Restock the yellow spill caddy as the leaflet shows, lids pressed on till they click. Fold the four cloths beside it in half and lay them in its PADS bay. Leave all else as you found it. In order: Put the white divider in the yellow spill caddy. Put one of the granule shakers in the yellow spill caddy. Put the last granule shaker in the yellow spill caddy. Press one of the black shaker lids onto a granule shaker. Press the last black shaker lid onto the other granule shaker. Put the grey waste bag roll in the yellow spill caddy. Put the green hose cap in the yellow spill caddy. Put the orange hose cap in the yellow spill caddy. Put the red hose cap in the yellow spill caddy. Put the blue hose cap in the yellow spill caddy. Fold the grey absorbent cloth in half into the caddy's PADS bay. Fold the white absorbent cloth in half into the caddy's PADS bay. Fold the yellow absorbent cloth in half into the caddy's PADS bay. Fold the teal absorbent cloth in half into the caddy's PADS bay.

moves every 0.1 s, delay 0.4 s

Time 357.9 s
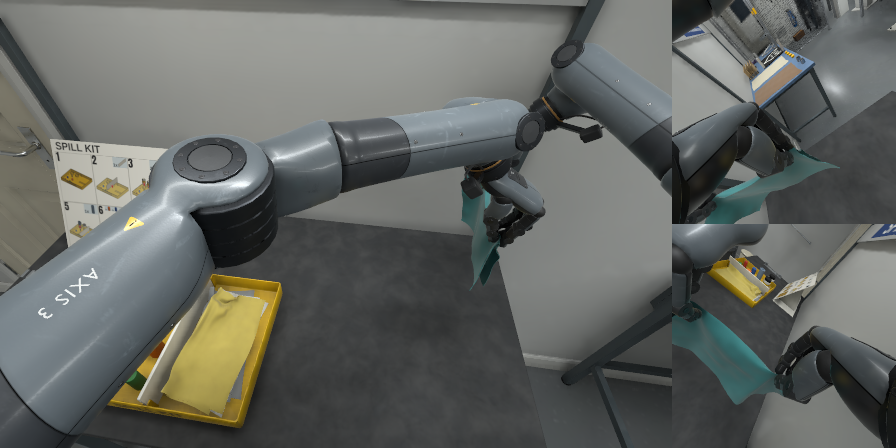C546 R580604385500600499401500517000t518540621i524555623m506543623r487548621e602554297 L572604342500600500401500517000t516462623i524449625m506448624r487452621e476545300 E495546

hold
hold
hold
hold
R492502496 L492502497
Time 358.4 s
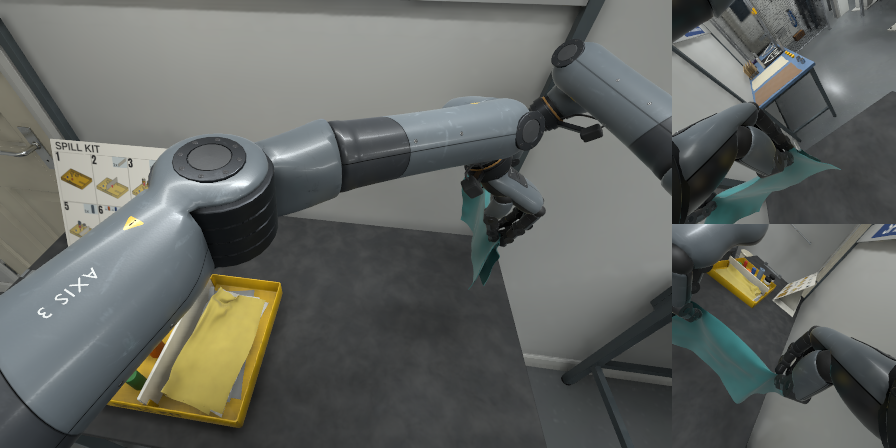C546 R580604385500600499401500517000t518540621i524555623m506543623r487548621e602554297 L572604343500600500401500517000t516462623i524449625m506448624r487452621e476545301 E495546

R483505493 L484504493
R476506490 L476506490
R472507489 L472507489
R470508488500499500500 L470509488
R471508488 L471509487e467491505
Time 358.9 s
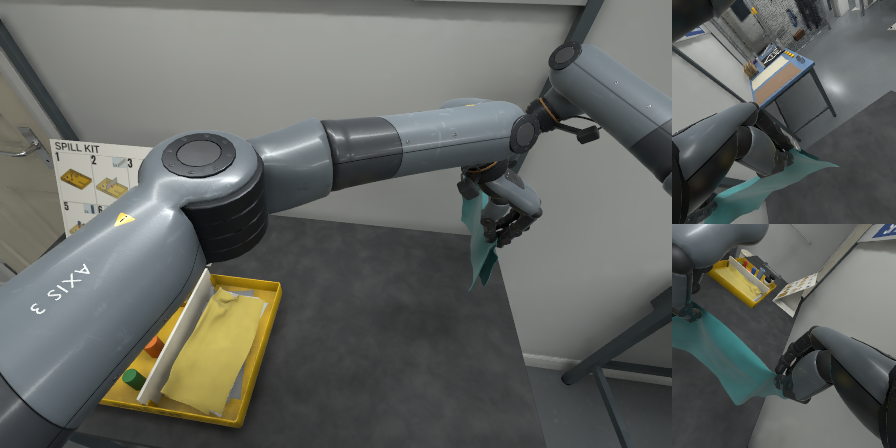C546 R578605384500600500401500517000t518540621i524555623m506543623r487548621e603555296 L570605342500600500401500517000t516462623i524449625m506448624r487452621e473545301 E495546

R471509488 L472509488
R472509488 L472508488500499501500
R471508488e502501498 L471509488
R470508488e501500499 L471508488
R471509488 L470509488
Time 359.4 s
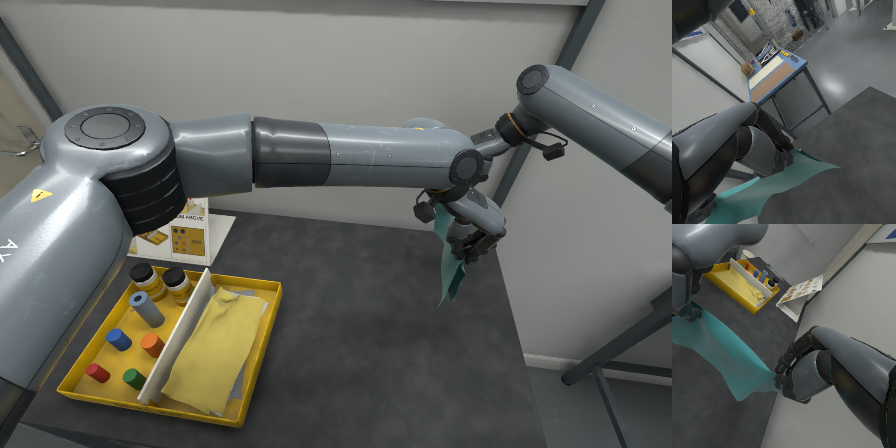C546 R563609378500600500401500516000t518540621i524555623m506543623r487548621e607557292 L555609335501600500401501517000t516462623i524449625m506448624r487452621e454541306 E495546

R471509488 L471509488
R471509488 L472509488500500500500
R471508488500499501500 L472509488e475494494
R471509488 L471509488e476493493
R471509488 L471509489
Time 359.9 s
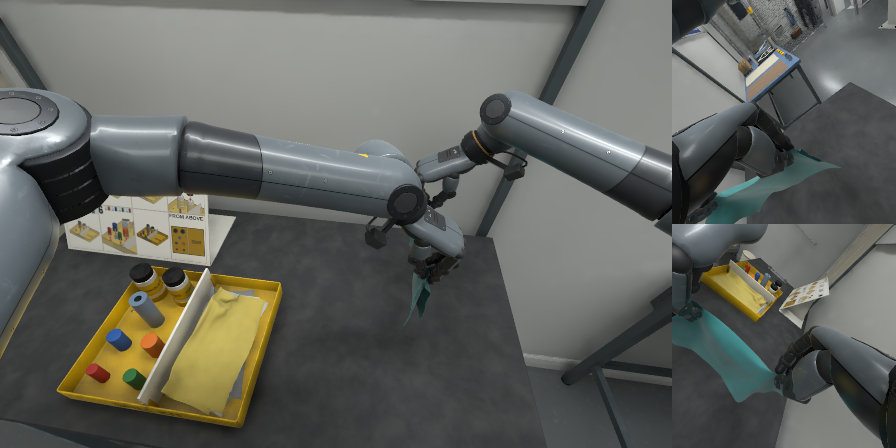C546 R547614371500600500401500516000t518540621i524555623m506543623r487548621e608558291 L539614329500600500401500516000t516462623i524449625m506448624r487452621e438538306 E495546

R471509488 L471510488
R471508488 L471509488
R470509488 L471509488
R471509488e492503507 L471509488500499501500e477495488
R471509488500499500500 L471509488e480494488
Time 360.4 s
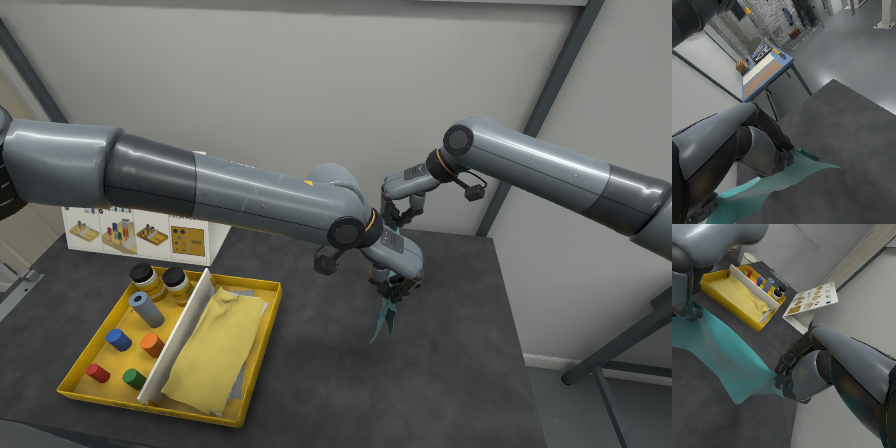C546 R531619365499600500401499515000t518540621i524555623m506543623r487548621e606561292 L523619322500600500401500516000t516462623i524449625m506448624r487452621e423535303 E495546

R471508489 L471509488e479497487
R471508488 L471509488e478500486
R471509488 L471510489e478500485
R471509488 L471509488e479500484
R471509488 L471509487e479500483
